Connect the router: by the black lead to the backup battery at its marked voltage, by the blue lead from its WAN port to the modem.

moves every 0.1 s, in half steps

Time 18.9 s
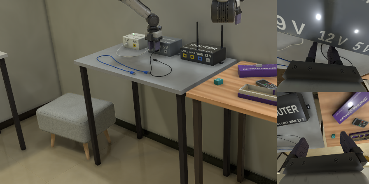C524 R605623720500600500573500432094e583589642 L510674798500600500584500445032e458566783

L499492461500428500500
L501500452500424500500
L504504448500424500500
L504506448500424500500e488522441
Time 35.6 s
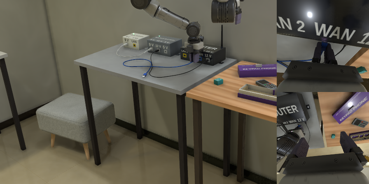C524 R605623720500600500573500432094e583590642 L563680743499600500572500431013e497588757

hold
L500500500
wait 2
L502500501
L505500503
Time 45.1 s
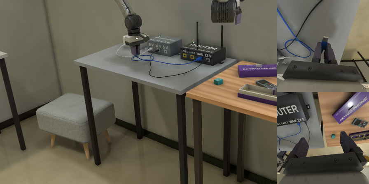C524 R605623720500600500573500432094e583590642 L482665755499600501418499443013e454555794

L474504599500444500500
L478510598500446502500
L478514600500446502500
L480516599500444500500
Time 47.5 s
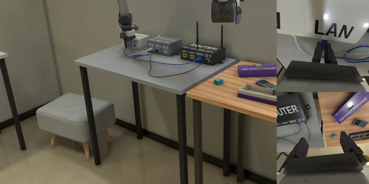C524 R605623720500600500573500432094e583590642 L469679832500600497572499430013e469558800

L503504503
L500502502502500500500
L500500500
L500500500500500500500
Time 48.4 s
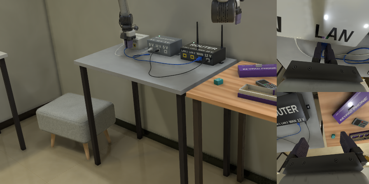C524 R605623720500600500573500432094e583590642 L470679833499600498572499431013e470559800

L508498506
L508498508502498501500
L508500508
L508500508500500500500
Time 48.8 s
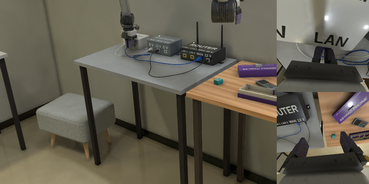C524 R605623720500600500573500432094e583590642 L471679835499600499573500431013e471559800

L508500508
L509500510
L511500510
L513500513502500500500
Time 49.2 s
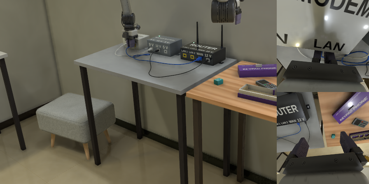C524 R605623720500600500573500432094e583589642 L473679837499600498573500431013e473560800

L514498515503500497500
L516498517
L519496520503500497500
L519496520505500497500
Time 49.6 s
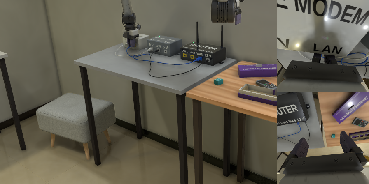C524 R605623719500600500573500432094e583590642 L474679838499600499573500431013e475561800

L524494525
L525494527505500495500
L525494529
hold
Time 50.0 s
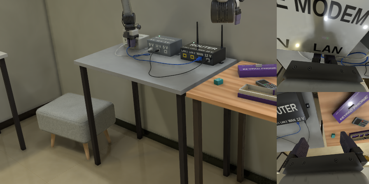C524 R604623719500600500573500432094e583589642 L474679838499600498572499431013e475561800

hold
L520496522505500497500
L514496515504500499500
L508498508502500500500
L502500501502500500500
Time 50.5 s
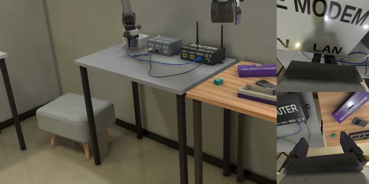C524 R605623720500600500573500432094e583590642 L474679838499600498572500431013e475561800

L500500498500500500500
L497502497
hold
hold
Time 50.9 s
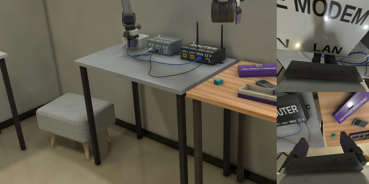C524 R605623720500600500573500432094e583589642 L474679838499600499572500431013e474561800

L500502498500500502519
L500500498
L500500500
hold
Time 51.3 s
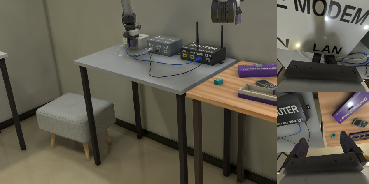C524 R605623720500600500573500432094e583590642 L474679838498600499572500431013e474561800

hold
hold
L500496500
L498492499
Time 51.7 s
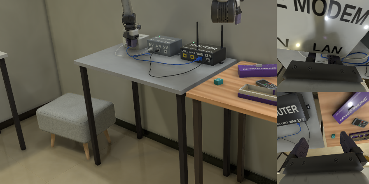C524 R605623720500600500573500432094e583590642 L474679837498600499572500431032e474560800

L493482496e482470521
L489474490e474456529
L484462485e467444532
L479454478e461434534
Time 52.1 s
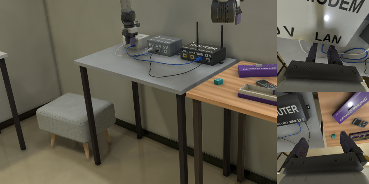C524 R605623720500600500573500432094e583589642 L472674835498600499572501431032e469552805

L470444470e459424534
L464438461
L461436458
L464442461e450434506
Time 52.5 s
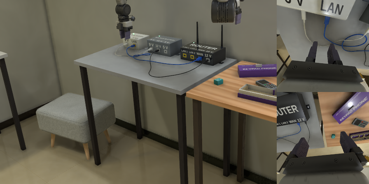C524 R605623720500600500573500432094e583590642 L464661828498600499572501431032e460535812

L474458469
L483474479498500500500
L498488490
hold
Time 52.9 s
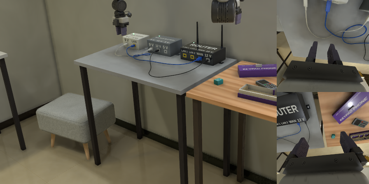C524 R605623720500600500573500432094e583590642 L461655824498600498572500431032e454528811

L500500500
hold
hold
hold
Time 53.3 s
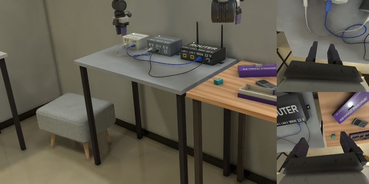C524 R605623720500600500573500432094e583590642 L461654823498600498572500431032e454528811

hold
hold
hold
hold
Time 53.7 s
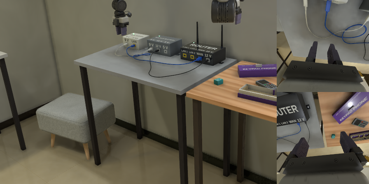C524 R605623720500600500573500432094e583590642 L461654823498600498572500431032e454528812

hold
hold
hold
hold
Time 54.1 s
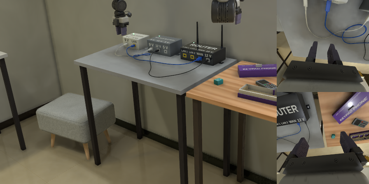C524 R605623720500600500573500432094e583590642 L461654823498600498572500431032e454528812

done
